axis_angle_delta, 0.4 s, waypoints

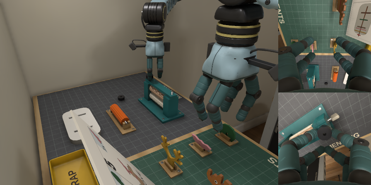R 384 -198 107, 0 0 -100, -18 -98 0, 21, tips 18 -18 130, 19 19 131, -19 6 127, -19 -6 127. L 344 214 194, -1 0 -100, 94 33 0, 40, tips 19 28 131, 19 -28 131, -19 -28 131, -19 28 131. Base. Camera 534 510 411, -11 -88 -46, -99 14 -3

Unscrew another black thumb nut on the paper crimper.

right position: 0.7 -1.8 0.1; rotation: 0.00 0.00 1.00 58.7; gripper: 0.6; thumb: 0.0 1.3 -0.4; index: 0.0 -1.8 -0.7; middle: 0.0 -0.6 -0.3; ring: 0.0 0.6 -0.3
left position: 0.0 0.0 0.0; thumb: 0.0 0.0 0.0; index: 0.0 0.0 0.0; middle: 0.0 0.0 0.0; ring: 0.0 0.0 0.0
base: 0.0 0.0 0.0
